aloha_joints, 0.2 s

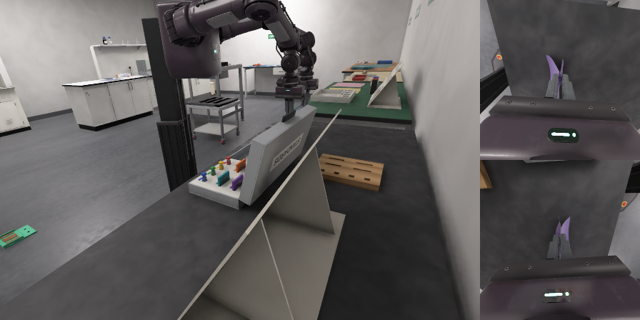R joints 101 25 -115 102 -68 5 98, 452 -87 127, 1 0 -100, -93 38 -1, 2. L joints 105 21 -124 85 -62 16 42, 537 124 127, 1 0 -100, 93 -37 1, 8. Torso joints 792. Base. Camera 397 -1107 388, -15 90 -42, 99 14 -5
[1.825, 0.362, -2.173, 1.478, -1.077, 0.272, 0.734, 0.07, 1.759, 0.437, -2.008, 1.784, -1.182, 0.083, 1.714, 0.02, 0.792, 0.000, 0.000, 0.000]

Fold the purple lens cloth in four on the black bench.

[1.843, 0.260, -2.166, 1.314, -1.128, 0.375, 0.653, 0.05, 1.804, 0.452, -1.990, 1.722, -1.222, 0.153, 1.666, 0.05, 0.793, 0.000, 0.000, 0.000]
